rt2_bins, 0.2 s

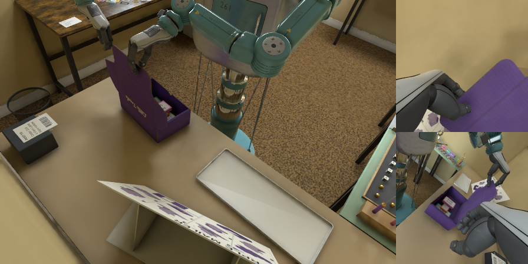R 387 -384 213, 0 0 -100, 30 95 0, 26, tips 15 26 125, 21 67 126, 4 68 125. L 492 -133 282, 37 -10 -93, -90 23 -38, 0, tips 15 -37 124, 21 -51 125, 4 -51 126. Base. Camera 976 358 790, -58 -30 -76, -54 84 8

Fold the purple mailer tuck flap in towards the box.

0 128 128 128 128 128 128 186 128 128 128 128 128 128 128 128 128 116 131 125 121 100 128 255 128 128 128 128 128 128 128 128 128 128 128 128
